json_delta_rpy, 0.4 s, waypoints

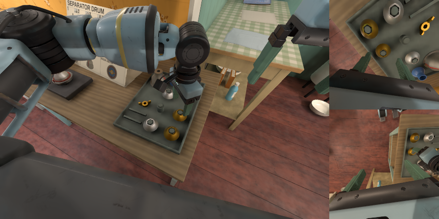R 430 -170 280, 0 0 -100, 0 100 0, 110. L 485 20 92, 1 1 -100, 82 57 1, 71. Base. Camera 206 15 437, 57 13 -81, 22 -98 0

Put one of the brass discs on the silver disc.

{"right": {"position": {"x": 0.2, "y": 0.8, "z": -0.1}}, "left": {"position": {"x": 0.8, "y": -3.6, "z": -61.2}, "rotation": {"roll": -0.4, "pitch": -0.1, "yaw": -0.3}}, "base": {"forward": -0.1, "left": 0.2, "turn_left": 0.0}}
